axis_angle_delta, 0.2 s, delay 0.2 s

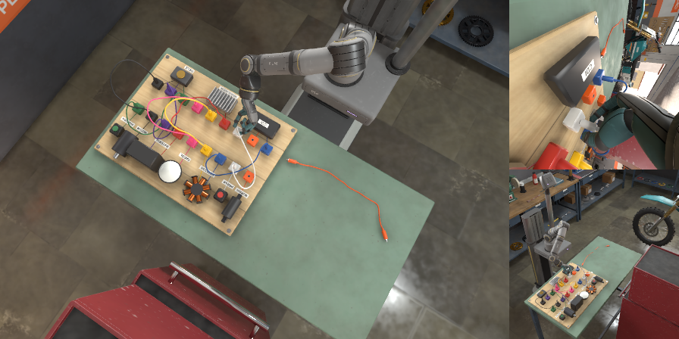R 459 -191 43, 66 -32 -68, 37 92 -7, 9, tips 10 25 104, 13 57 105, 5 37 54. Base. Camera 787 75 1159, -20 -12 -97, -53 85 0

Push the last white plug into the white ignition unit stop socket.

position: -0.3 0.2 0.4; gripper: 1.7; thumb: 0.2 -0.6 0.0; index: 0.0 0.3 0.0; middle: 0.0 -0.1 0.8
base: 0.0 0.0 0.0
